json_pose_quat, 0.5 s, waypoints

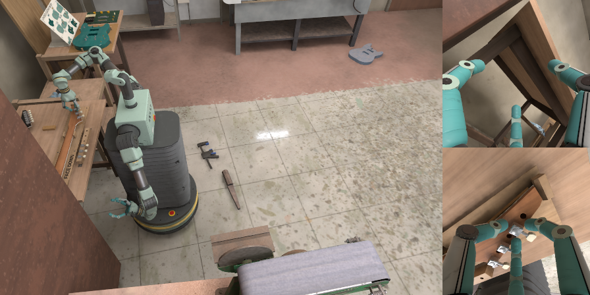R 492 -291 915, -1 0 -100, -89 -46 1, 30, tips 0 -23 146, 20 12 147, -20 12 147. L 225 320 629, 82 -1 57, -57 -6 82, 104, tips 0 60 146, 52 -30 147, -52 -30 147. Base. Camera -398 1419 2339, -4 -66 -75, -100 9 -3
{"right": {"position": [0.492, -0.291, 0.915], "rotation": [0.004, 0.853, -0.522, -0.005], "gripper": 0.030, "thumb": [0.000, -0.023, 0.146], "index": [0.020, 0.012, 0.147], "middle": [-0.020, 0.012, 0.147]}, "left": {"position": [0.225, 0.320, 0.629], "rotation": [0.608, 0.344, 0.315, 0.643], "gripper": 0.104, "thumb": [0.000, 0.060, 0.146], "index": [0.052, -0.030, 0.147], "middle": [-0.052, -0.030, 0.147]}, "base": [0.000, 0.000, 0.000]}

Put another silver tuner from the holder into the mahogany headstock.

{"right": {"position": [0.485, -0.270, 0.947], "rotation": [0.004, 0.845, -0.535, -0.004], "gripper": 0.032, "thumb": [0.000, -0.024, 0.147], "index": [0.021, 0.012, 0.147], "middle": [-0.020, 0.012, 0.146]}, "left": {"rotation": [0.608, 0.344, 0.316, 0.642]}}
